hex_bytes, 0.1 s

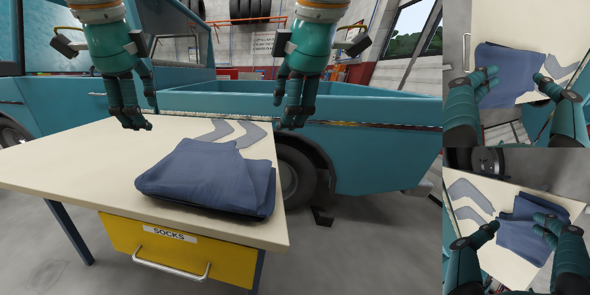R 121 71 315, 0 91 42, 0 42 -91, 55, tips 0 -37 145, 12 36 147, -12 36 147. L -149 72 315, 1 91 42, 0 -42 91, 56, tips 0 37 145, 12 -36 146, -12 -36 147. Base. Head 0 26. Camera 1070, 0 43 90, 100 0 0

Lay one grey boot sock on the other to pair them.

8008008008008008008FE8008008008008008008008008008008008008008008008F480080080080080080080080080085972D855800800
